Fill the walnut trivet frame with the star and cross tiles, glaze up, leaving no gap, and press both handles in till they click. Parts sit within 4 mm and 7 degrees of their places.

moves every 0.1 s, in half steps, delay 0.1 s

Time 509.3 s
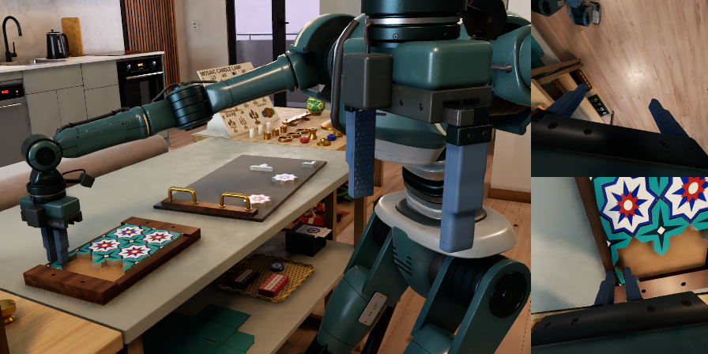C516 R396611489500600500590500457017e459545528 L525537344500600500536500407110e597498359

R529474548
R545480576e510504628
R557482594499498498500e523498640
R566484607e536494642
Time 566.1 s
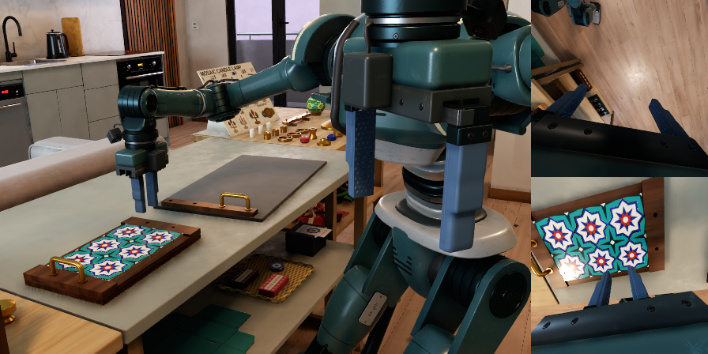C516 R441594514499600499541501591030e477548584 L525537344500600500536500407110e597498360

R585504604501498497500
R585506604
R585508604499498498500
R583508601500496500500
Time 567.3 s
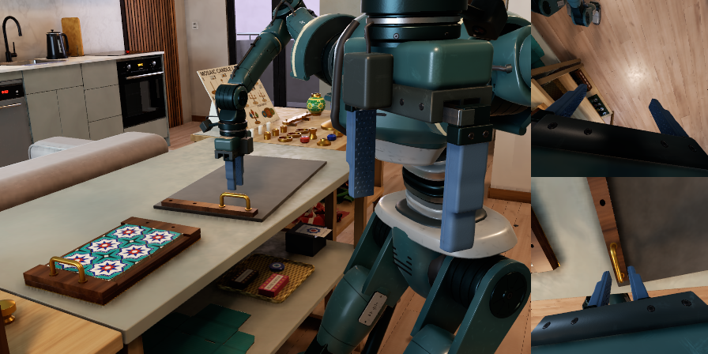C516 R480602561500600500539500592030e517504609 L525537344500600500536500407110e597498360

hold
hold
hold
R498512497
R497526492
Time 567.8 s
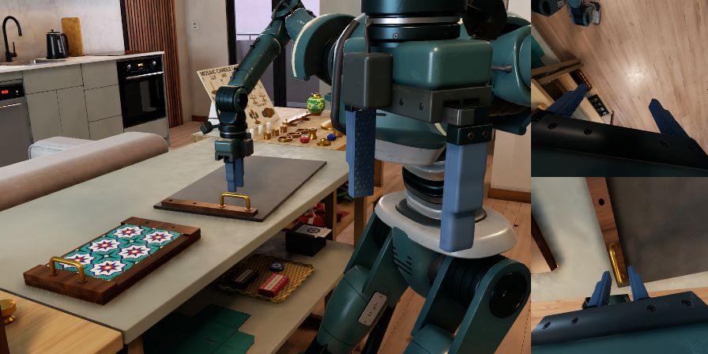C516 R479602561500600500539500592030e517504609 L525537344500600500536500407110e597498360

R500530493500498500500
R501524497
R500518500
R500512500
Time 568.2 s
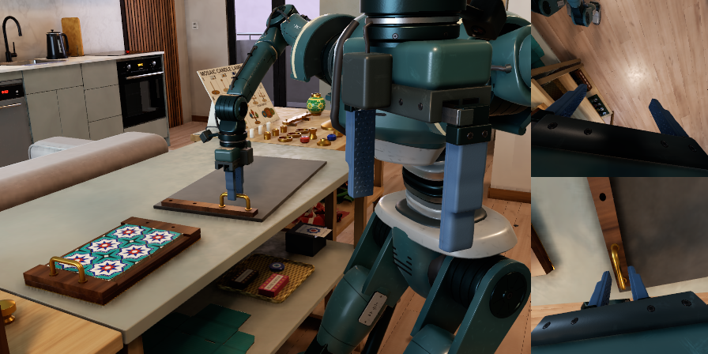C516 R479608560500600500538500593030e513508609 L525537344500600500536500407110e597498360

R500506500
hold
hold
R500500500500500500470
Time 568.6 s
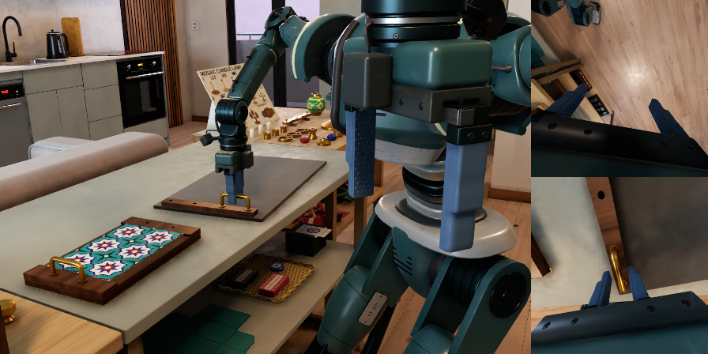C516 R479609560500600500538500593030e513509609 L525537344500600500536500407110e597498360

hold
hold
hold
hold
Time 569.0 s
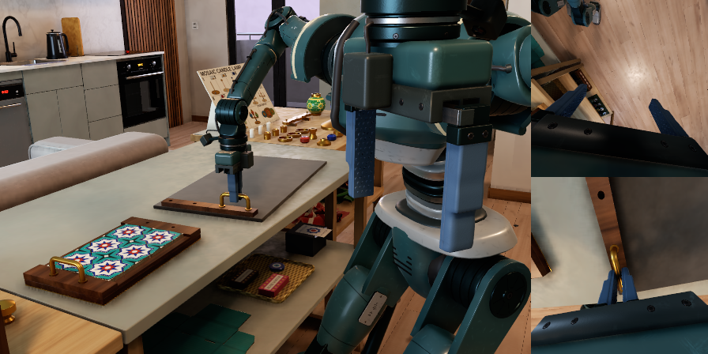C516 R479609560500600500538500593010e513509609 L525537344500600500536500407110e597498360

hold
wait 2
R499484498
R497470499
R492464496
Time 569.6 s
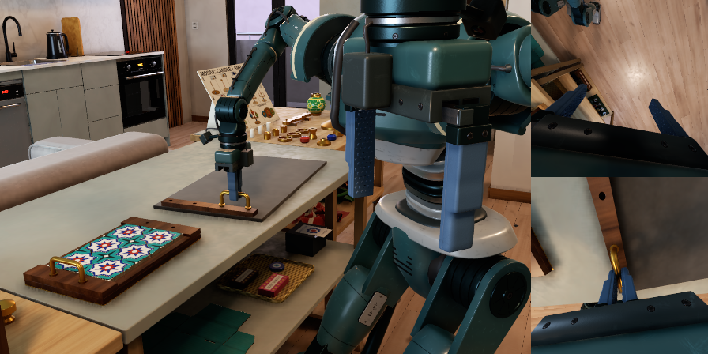C516 R479606560500600500538500593009e514507609 L525537344500600500536500407110e597498360

R483468489500502500500
R462474475
R437482462500502500500
R417488450500504500500
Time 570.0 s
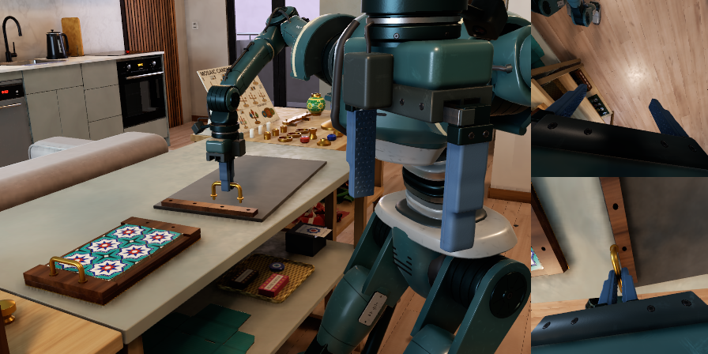C516 R471600555500600500539500592009e510512609 L525537344500600500536500407110e597498360

R404490441
R400492439500504500500
R404496441501504502500
R415502448501504502500e434574450
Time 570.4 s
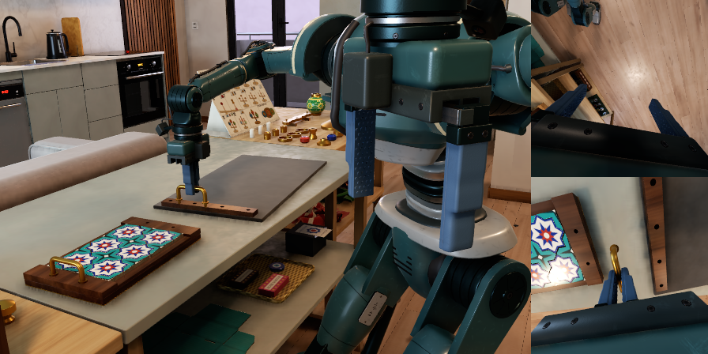C516 R450599542501600500542500591009e494534602 L525537344500600500536500407110e597498360

R428506456e444550451
R446512469
R463518477
R481520489500502500500
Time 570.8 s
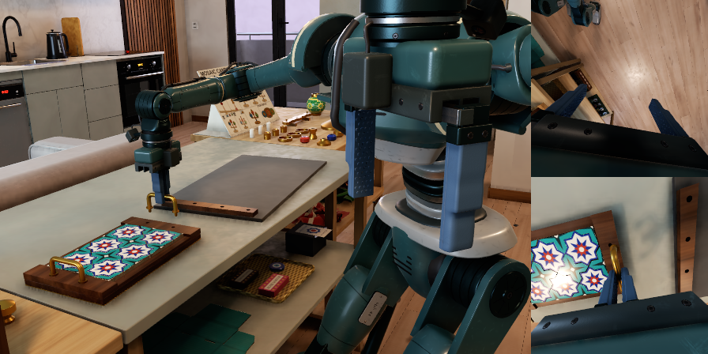C516 R438601534501600500542500591009e484543593 L525537344500600500536500407110e597497359

R493518497
R501512502
hold
R500500500
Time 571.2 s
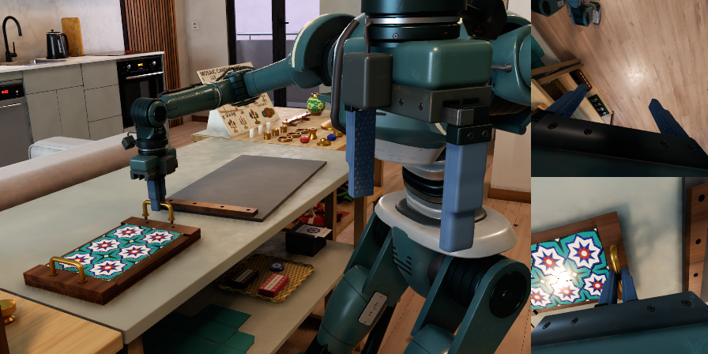C516 R437604534501600500543499590009e484544592 L525537344500600500536500407110e597498359

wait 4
R502500499501500502500
R503504498501500504500
R505508497
R503508498501500502500
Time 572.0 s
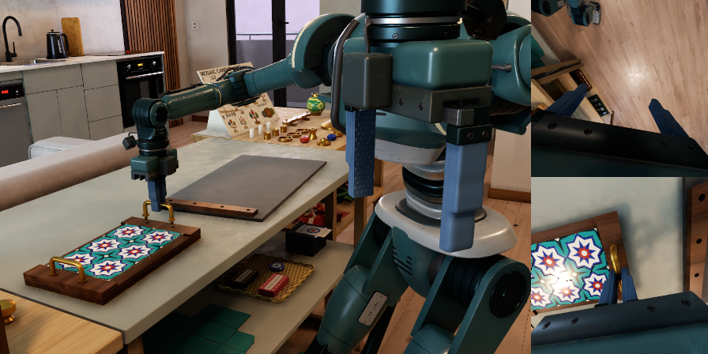C516 R438604533499600501543500590009e484545592 L525537344500600500536500407110e597498359

R502508499
R500508500
R500508500
R500508500
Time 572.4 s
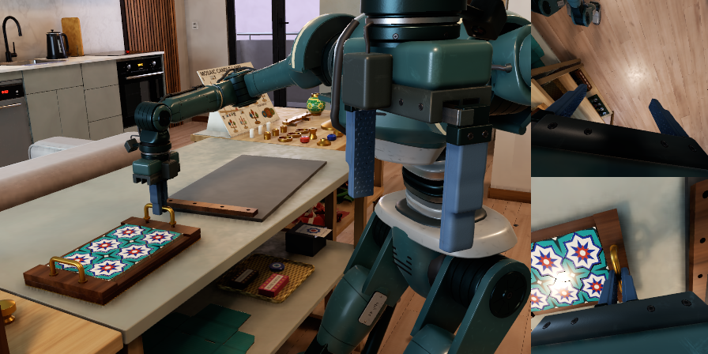C516 R438606533498600501543500590009e484545592 L525537344500600500536500407110e597498359

R500508500
hold
hold
R500500500
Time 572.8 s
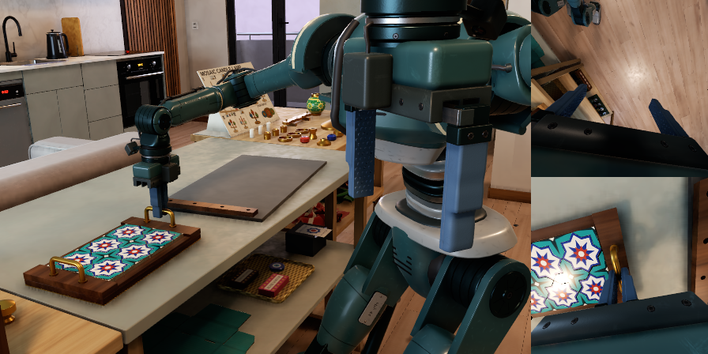C516 R438608533498600501543500590009e484546592 L525537344500600500536500407110e597498359

R500504500
R500510500
R500512500
R500516500
R500520500
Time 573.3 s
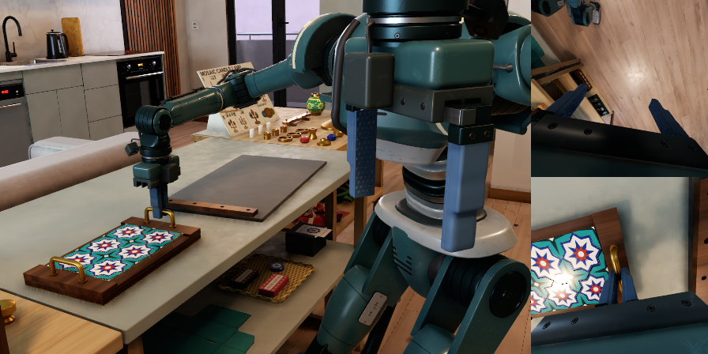C516 R438608533498600501543500590009e484546592 L525537344500600500536500407110e597497359

R501524502
hold
hold
hold
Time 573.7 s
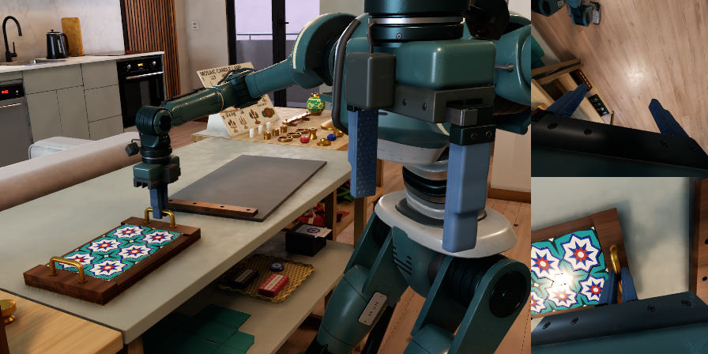C516 R438608533498600501544500590009e485546592 L525537344500600500536500407110e597498359

hold
R500516500
R500510500
R502504499
R502498499
hold
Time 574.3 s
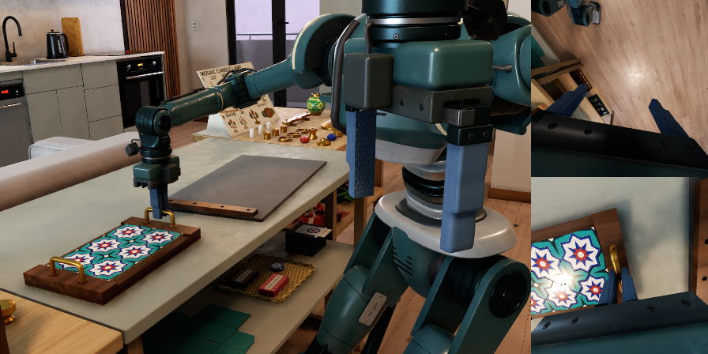C516 R438608533498600501544500590009e485546592 L525537344500600500536500407110e597498360

hold
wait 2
R500500500499500498513
hold
R500500500502500499500
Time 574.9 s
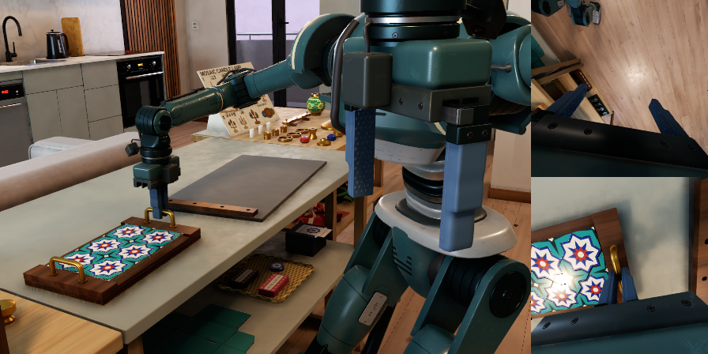C516 R438608533498600501544500590019e485546592 L525537344500600500536500407110e597497360

hold
hold
hold
R500484500
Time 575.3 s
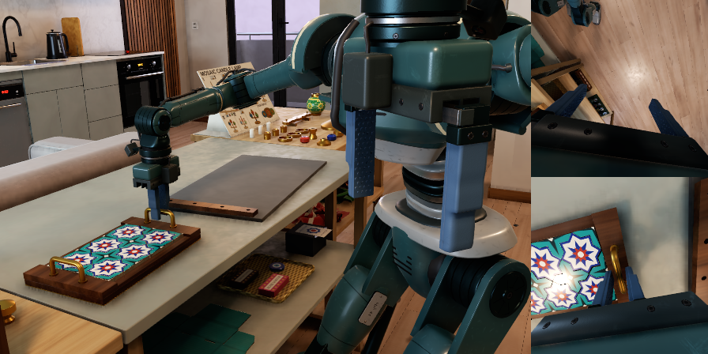C516 R438608533499600501544499590022e484546592 L525537344500600500536500407110e597497359

R500470500
R504462502
R511462505500500500540
R528460510499500498540
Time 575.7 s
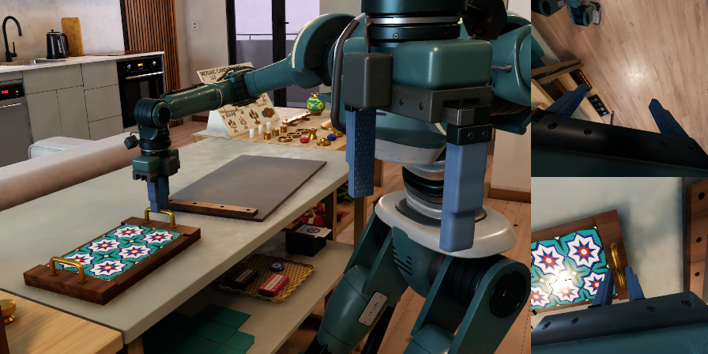C516 R439602533498600501543499590022e485543593 L525537344500600500536500407110e597498359

R547458517499500498540
R558452522499500498537
R559448524
R555456521499500498500
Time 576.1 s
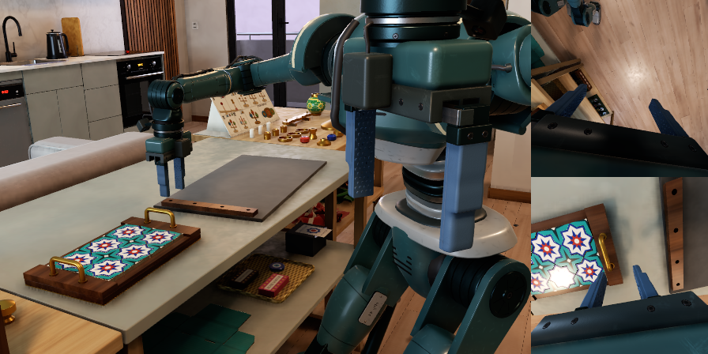C516 R449592537499600501543500590056e492534601 L525537344500600500536500407110e597498359

R548470519
R535488513
R522500507499500498500
R511504505
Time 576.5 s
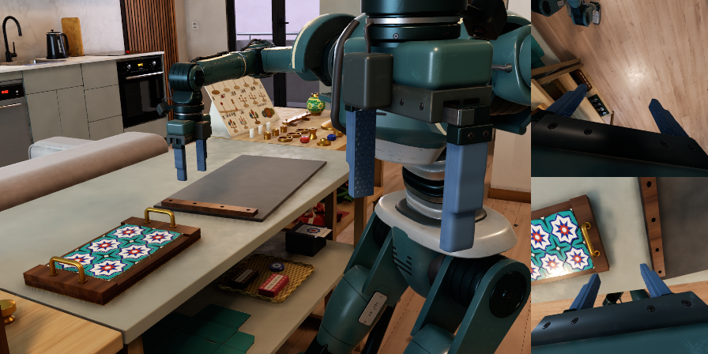C516 R458587541499600500543500590070e498527605 L525537344500600500536500407110e597498359

hold
R500500500
hold
hold
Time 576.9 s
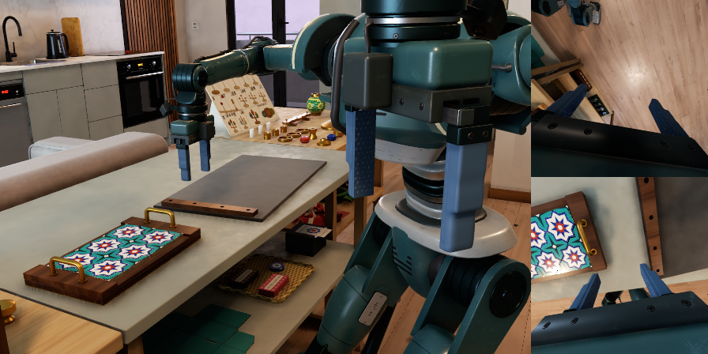C516 R459587541500600500543500590070e498527605 L525537344500600500536500407110e597498359

hold
hold
hold
hold
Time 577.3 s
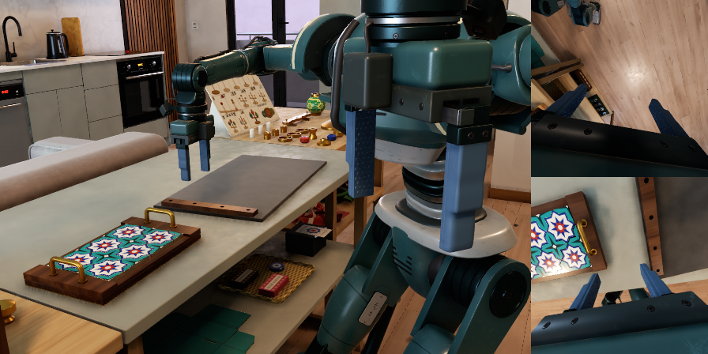C516 R459587541500600500543500590070e498527605 L525537344500600500536500407110e597498359

hold
hold
hold
hold
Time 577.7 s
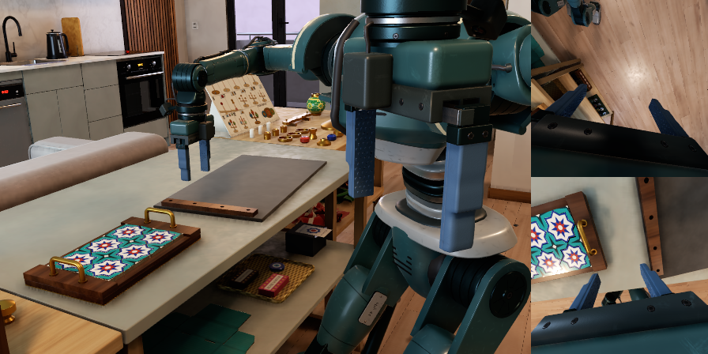C516 R459587541500600500543500590070e498527605 L525537344500600500536500407110e597498359

done
